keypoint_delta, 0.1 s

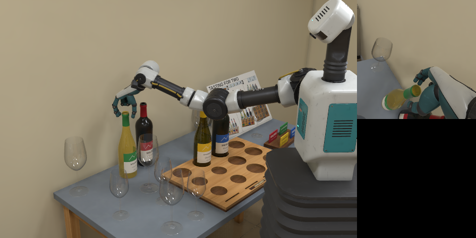R -218 698 1699, 0 100 0, -94 0 33, 50, tips 15 14 124, 24 80 125, 6 79 125, -10 40 66, -22 39 60. Base. Camera 989, 0 39 92, 100 0 0

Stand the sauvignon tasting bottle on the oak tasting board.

R499503500505500499497500502t500499500i499500500m500500500r500500500l500500500 B500500500
